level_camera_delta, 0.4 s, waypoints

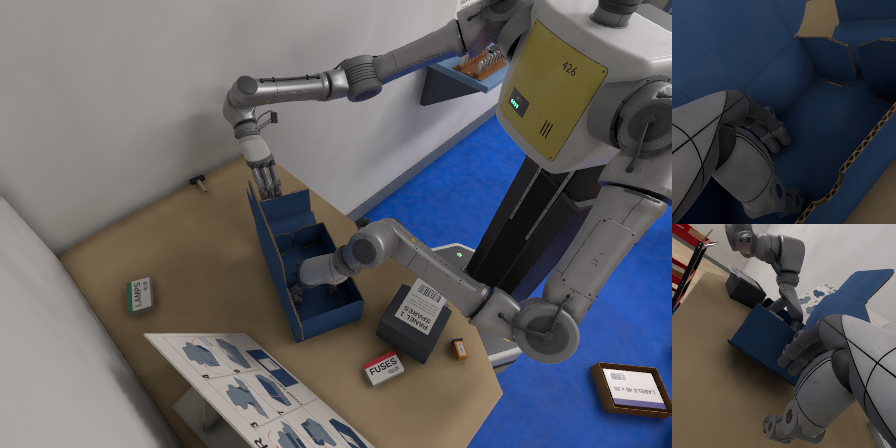R -143 732 717, 16 92 -36, 37 -39 -84, 58, tips 13 14 134, 25 90 136, 6 87 135, -11 88 131. L -18 795 464, -2 100 5, 100 2 5, 54, tips 13 -16 134, 25 -86 135, 6 -86 135, -12 -86 131. Base. Camera 814, 3 77 64, 100 -4 0

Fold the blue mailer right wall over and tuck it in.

R529511429465500485483t501508500i500493500m500497499r500499500 L501512500500500501499t500499500i500500500m499500501r500500500 B500500500
